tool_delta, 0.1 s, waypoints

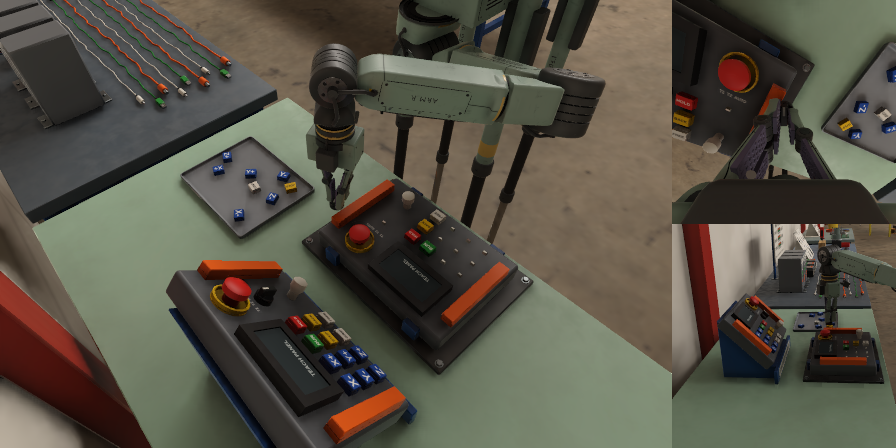R -19 606 570, -2 100 0, -93 -1 37, 9. Base. Camera 716, -3 77 63, 100 3 0

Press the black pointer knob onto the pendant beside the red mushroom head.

R492428499501499544491 B500500500
